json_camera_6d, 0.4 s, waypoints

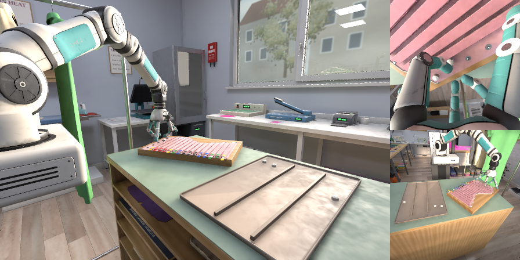R -181 36 1021, 1 98 20, -95 -6 32, 27, tips 0 -22 133, 113 -37 129, 13 17 132, -13 18 133, -112 -37 129. Base. Camera 299, -2 -98 -21
{"arm": {"position": [-0.181, 0.036, 1.021], "rotation": [-0.323, 0.193, -0.926, -0.946, -0.058, 0.318], "gripper": 0.027, "thumb": [0.000, -0.022, 0.133], "index": [0.113, -0.037, 0.129], "middle": [0.013, 0.017, 0.132], "ring": [-0.013, 0.018, 0.133], "little": [-0.112, -0.037, 0.129]}, "base": [0.000, 0.000, 0.000]}

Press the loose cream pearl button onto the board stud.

{"arm": {"position": [-0.177, 0.037, 1.019], "rotation": [-0.140, 0.197, -0.970, -0.990, -0.032, 0.136], "gripper": 0.028, "thumb": [0.000, -0.022, 0.133], "index": [0.112, -0.036, 0.130], "middle": [0.013, 0.017, 0.132], "ring": [-0.013, 0.018, 0.133], "little": [-0.113, -0.037, 0.129]}, "base": [0.000, 0.000, 0.000]}
